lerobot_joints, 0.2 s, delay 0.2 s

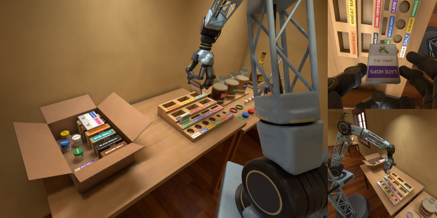R joints 47 25 -18 97 16 66 132, 403 -537 286, 6 15 -99, -92 40 0, 59, tips 0 -41 176, 30 53 178, 0 42 178, -30 -25 119. Torso joints 504. Base. Camera 231 338 667, 32 -78 -54, -91 -40 5
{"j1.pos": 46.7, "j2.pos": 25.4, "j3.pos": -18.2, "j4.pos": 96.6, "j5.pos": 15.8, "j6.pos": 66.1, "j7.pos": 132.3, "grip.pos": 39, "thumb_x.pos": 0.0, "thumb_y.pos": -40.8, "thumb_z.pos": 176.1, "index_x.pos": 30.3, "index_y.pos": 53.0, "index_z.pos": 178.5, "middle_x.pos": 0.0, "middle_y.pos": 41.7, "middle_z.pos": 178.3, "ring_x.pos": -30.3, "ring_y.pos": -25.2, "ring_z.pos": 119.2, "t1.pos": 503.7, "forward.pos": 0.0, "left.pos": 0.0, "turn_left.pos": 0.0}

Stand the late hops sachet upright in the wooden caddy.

{"j1.pos": 53.7, "j2.pos": 27.6, "j3.pos": -20.9, "j4.pos": 95.9, "j5.pos": 29.9, "j6.pos": 64.8, "j7.pos": 148.1, "grip.pos": 29, "thumb_x.pos": 0.0, "thumb_y.pos": -36.4, "thumb_z.pos": 175.5, "index_x.pos": 30.3, "index_y.pos": 53.5, "index_z.pos": 178.0, "middle_x.pos": 0.0, "middle_y.pos": 34.5, "middle_z.pos": 177.3, "ring_x.pos": -30.3, "ring_y.pos": -25.2, "ring_z.pos": 119.1, "t1.pos": 503.6, "forward.pos": 0.0, "left.pos": 0.0, "turn_left.pos": 0.0}
